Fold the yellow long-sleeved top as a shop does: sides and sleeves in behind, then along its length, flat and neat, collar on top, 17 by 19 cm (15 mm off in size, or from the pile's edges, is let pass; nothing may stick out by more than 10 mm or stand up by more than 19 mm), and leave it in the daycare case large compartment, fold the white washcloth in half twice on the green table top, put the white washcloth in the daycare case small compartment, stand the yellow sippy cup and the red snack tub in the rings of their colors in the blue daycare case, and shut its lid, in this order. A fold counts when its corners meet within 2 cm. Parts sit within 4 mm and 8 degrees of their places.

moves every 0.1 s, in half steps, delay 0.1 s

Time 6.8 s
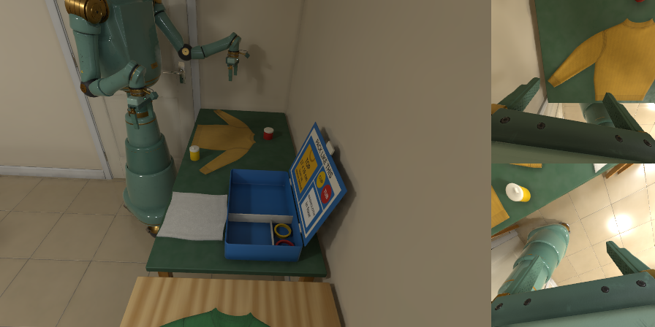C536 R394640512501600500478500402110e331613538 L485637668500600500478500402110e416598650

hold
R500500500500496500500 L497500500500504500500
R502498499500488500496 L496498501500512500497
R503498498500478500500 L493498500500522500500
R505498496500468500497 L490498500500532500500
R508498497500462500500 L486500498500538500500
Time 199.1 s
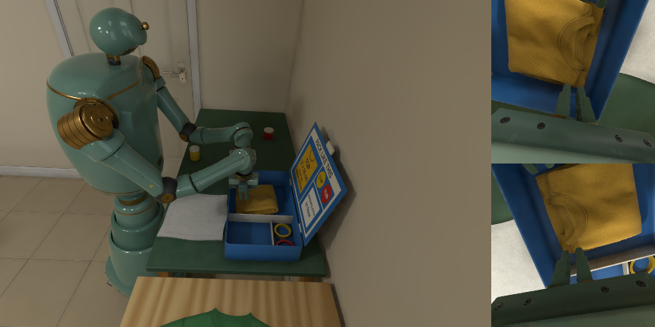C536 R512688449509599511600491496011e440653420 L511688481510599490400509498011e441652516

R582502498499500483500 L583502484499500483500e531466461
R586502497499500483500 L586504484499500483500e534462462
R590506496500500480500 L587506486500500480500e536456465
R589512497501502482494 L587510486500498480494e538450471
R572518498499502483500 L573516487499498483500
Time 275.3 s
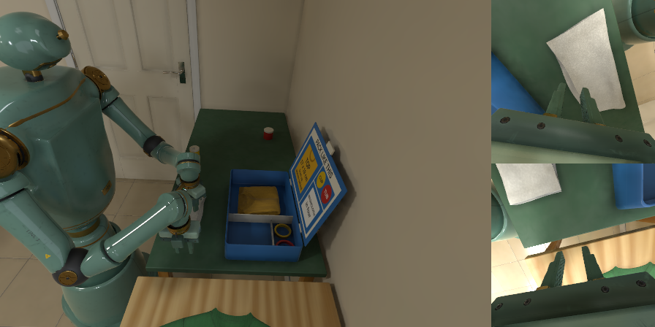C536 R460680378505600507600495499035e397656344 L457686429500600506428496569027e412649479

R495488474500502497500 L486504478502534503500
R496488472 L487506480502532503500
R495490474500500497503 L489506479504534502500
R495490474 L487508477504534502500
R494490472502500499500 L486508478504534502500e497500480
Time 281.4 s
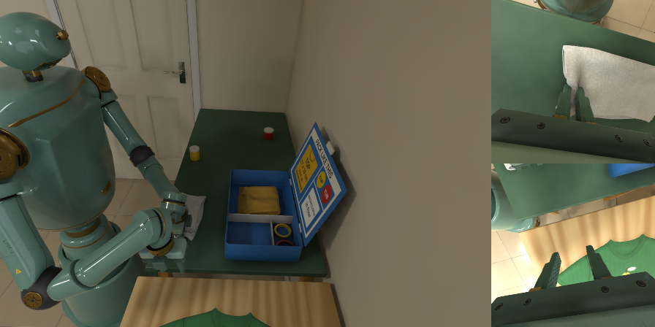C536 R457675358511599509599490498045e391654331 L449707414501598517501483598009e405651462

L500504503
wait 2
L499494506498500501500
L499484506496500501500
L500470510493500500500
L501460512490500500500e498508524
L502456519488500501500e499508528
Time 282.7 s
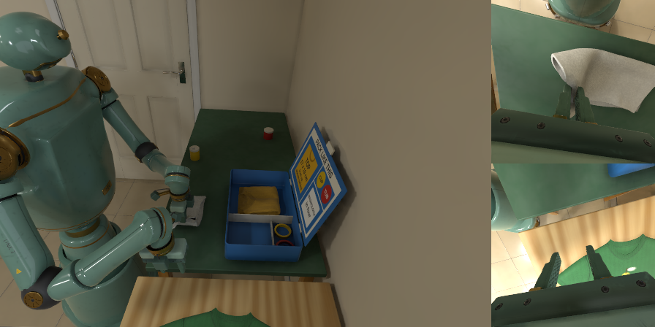C536 R457675358511599509599490498045e391654331 L450692423500600500502500600009e404655475

L503482540483500501500
L503484540483500501500
L504490542483500501500e471518525
L504496542483500501500e466518518
L503500543483500501500e465518514
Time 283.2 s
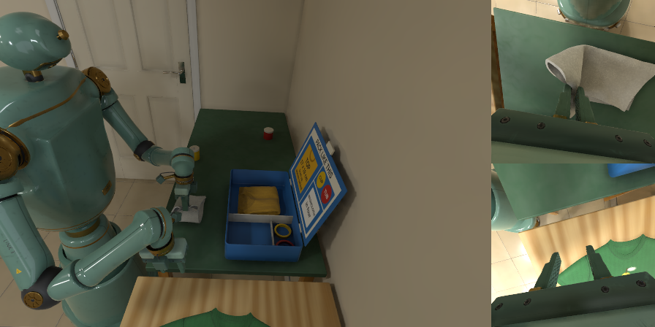C536 R457675358511599509599490498045e391654331 L451689433500599484502516599009e397660484

L503500543484500499500e467514510
L503502540486500501500e468514502
L504504535488498501500e474510495
L502506526493498500500e481508495
L502504519494500499500e486506495
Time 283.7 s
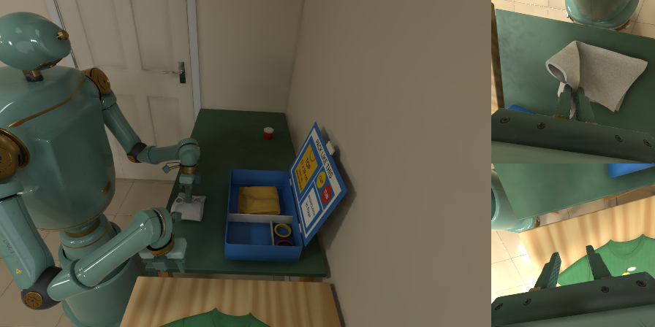C536 R457675358511599509599490498045e391654331 L452690443499596472501528596009e390663485

hold
L500500503
hold
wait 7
L499500506497500500500
L498500514494500499500
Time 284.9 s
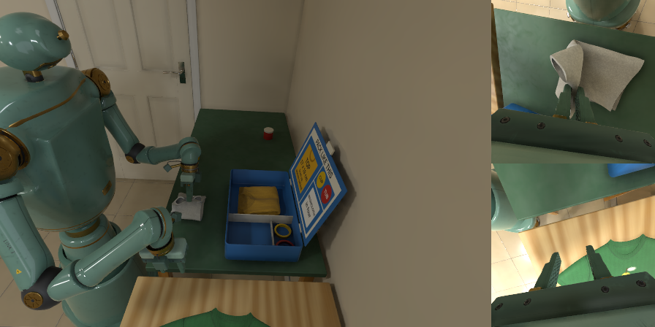C536 R457675358511599509599490498045e391654331 L452690445499596470502530595009e389663484

L499502521493500500500e486504501
L499504528493502500500e484504495
L499506528492502499500
L499508528492500499500
L501512527492500499500e485504491
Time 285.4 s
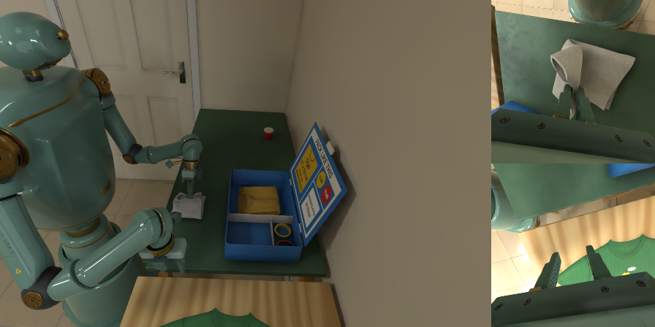C536 R457675358511599509599490498045e391654331 L452691450500593464503536593009e385664485

L501514527490502500500e487504480
L501516524490502500500e487504477
L501518524492502499500e491502479
L503520523492502499500e493500480
L501520522492502499500e496500488
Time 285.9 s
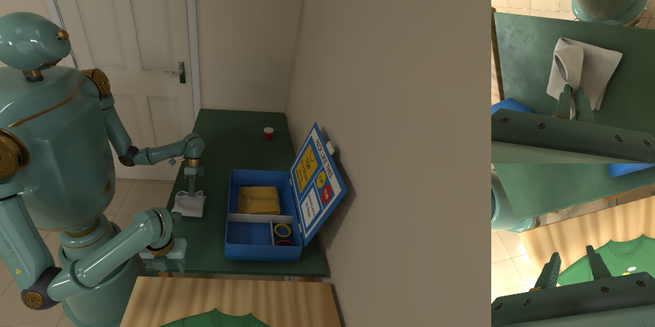C536 R457675358511599509599490498045e391654331 L452696457499590456504544590009e382665480

L501520517492502499500e497500492
L499518516493502498500e497500492
L500514513496500498500e498500491
L499510508497500500500e500500490
hold
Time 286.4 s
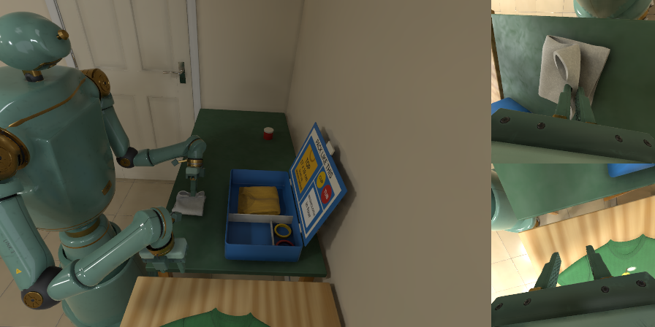C536 R457675358511599509599490498045e391654331 L453700461500587451506549587009e382665477

hold
hold
hold
L501500502500498500500
L500500503500494503500
L500498503499492506500
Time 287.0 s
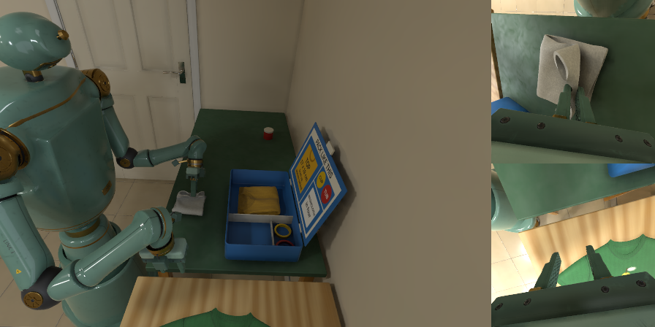C536 R457675358511599509599490498045e391654331 L453701462500587450504550587009e382665477

L500498503500490507500
L501500504500488507500
L499500506498486507500
L499502506498488507500
L498502504498490507500
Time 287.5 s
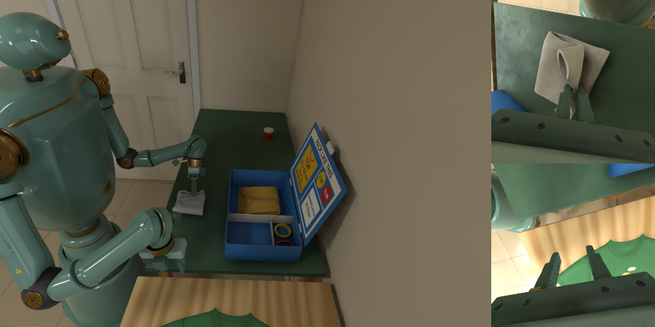C536 R457675358511599509599490498045e391654331 L452701463499586449492551586009e383665476

L500502503498492504500
L501502502500494503500
hold
hold
L498498501
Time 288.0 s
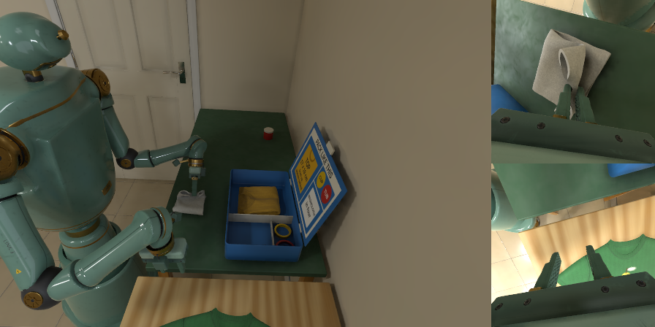C536 R457675358511599509599490498045e391654331 L453702463499586449487551585010e383665475

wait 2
L498500501506502498510
L498500504513504497513
L497500510520504497500
L498502514526504498500
L499502516529506498500
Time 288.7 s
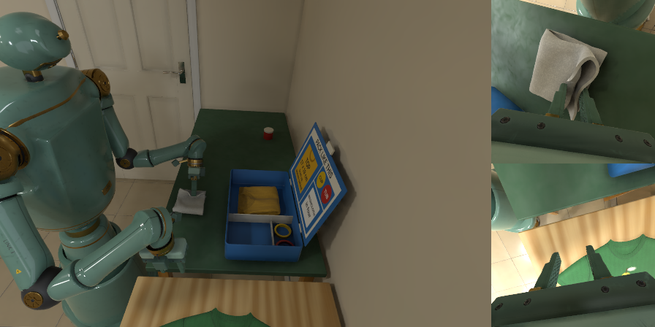C536 R457675358511599509599490498045e391654331 L452702465500591458490542590023e382665476

L501502517530508497500
L501502517530510497500
L501502517526510498500
L501500517520508497500
L501500517516506498500
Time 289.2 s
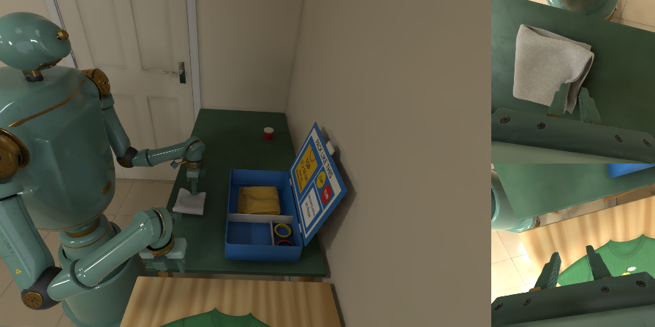C536 R457675358511599509599490498045e391654331 L453702469500598483498517598023e382665480

L499500516513504500500
L500496513510504500504
L500486510
L499474508502502499506
L498462504498500501500
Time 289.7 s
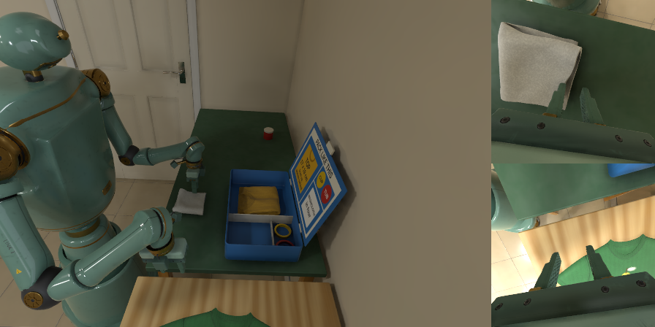C536 R457675358511599509599490498045e391654331 L453701473500600491501509600032e383665484

L499452498496500501506
L501450492493500500500
L500454487491500502504
L499466486491500502500
L497480490493500500500
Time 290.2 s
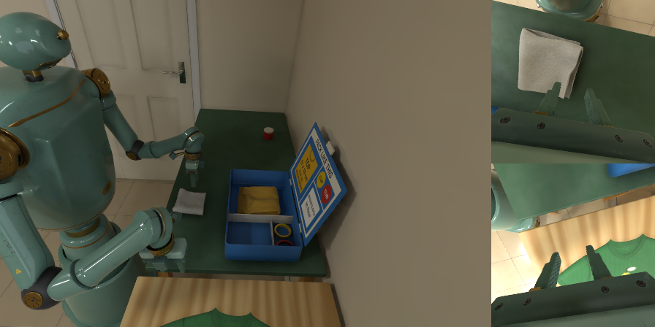C536 R457675358511599509599490498045e391654331 L453689471500599487501513599043e388663493

L498492494
hold
hold
L500498500
hold
hold
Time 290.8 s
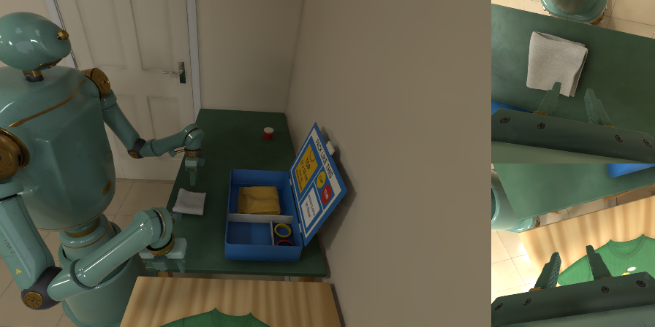C536 R457675358511599509599490498045e391654331 L453687470500599484501516599043e388663493

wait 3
L496500498500494500500
L492500493502486499500
L487502487502476499500
L485502484503470498500
L482502483503466498500
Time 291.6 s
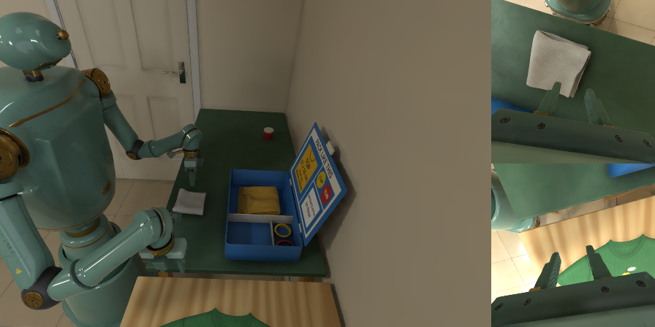C536 R457675358511599509599490498045e391654331 L451688468502599485489515598043e384665489

L483502485503464498497
L483504485503466498500
L483504485503466498500
L485502487503466498500
L486504488503468498500e475502471
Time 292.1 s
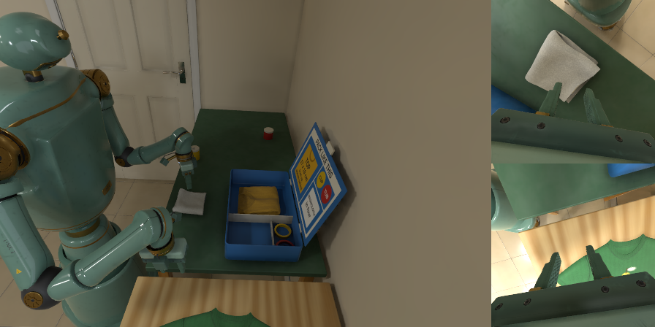C536 R457675358511599509599490498045e391654331 L447689464509599489459513590040e376666477

L491504492502480499500e489502511
Le503502543
Le513500556
L497500500500498500500e509500548
L492500493499484498500e494502512
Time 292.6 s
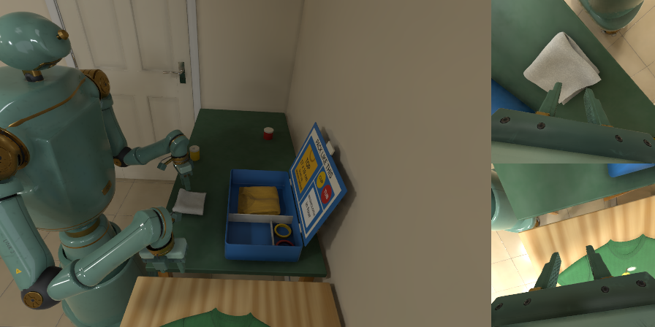C536 R457675359511599509599490498045e391654331 L445689463511599492448513585040e376667485

L489502489498472497500e475504474
L486504485495468496500
L487504487498470497500
L492502493499480498500e485502491
Le504502528
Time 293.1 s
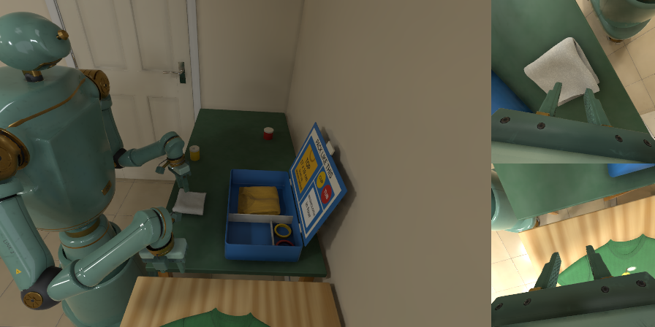C536 R457675358511599509599490498045e391654331 L443690460515599492431516570040e370667478

L497502500500496500500e507500535
L494502495499486498500e492500503
L490504490498474497500e476500475
L487504487498466497500e472500474
L489506489498464497500e475500484
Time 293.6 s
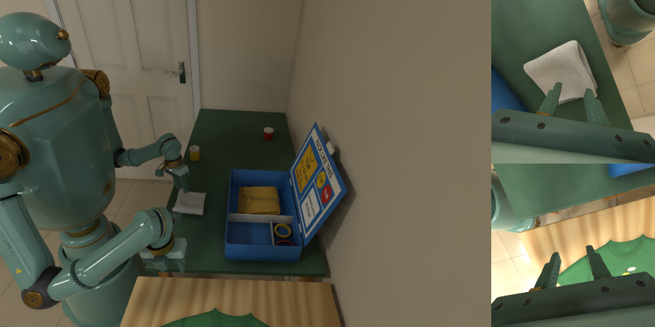C536 R457675358511599509599490498045e391654331 L441691459518598494422518560040e367667479

L491508492498466497500e478500491
L491508492498468497500e481502495
L491508492498466497500e480500497
L492510493496466495500e480500500
L494512495495466494500e480500500
